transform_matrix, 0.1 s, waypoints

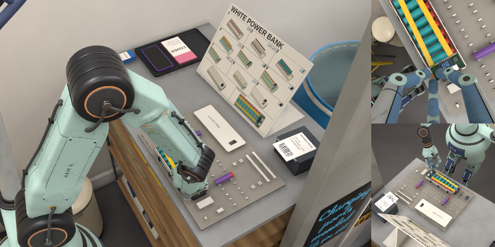R 351 38 70, 10 36 -93, 53 -81 -26, 11, tips 0 -14 147, 12 7 146, -11 7 146. Base. Camera 40 -531 1062, 32 59 -74, 88 -48 0
matrix: 0.843 0.529 0.096 0.351 0.466 -0.808 0.361 0.038 0.268 -0.260 -0.928 0.070; gripper: 0.011; thumb: 0.000 -0.014 0.147; index: 0.012 0.007 0.146; middle: -0.011 0.007 0.146
base: 0.000 0.000 0.000

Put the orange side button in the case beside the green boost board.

matrix: 0.970 0.226 0.092 0.348 0.158 -0.870 0.467 0.038 0.185 -0.438 -0.880 0.070; gripper: 0.013; index: 0.013 0.007 0.146; middle: -0.012 0.008 0.147
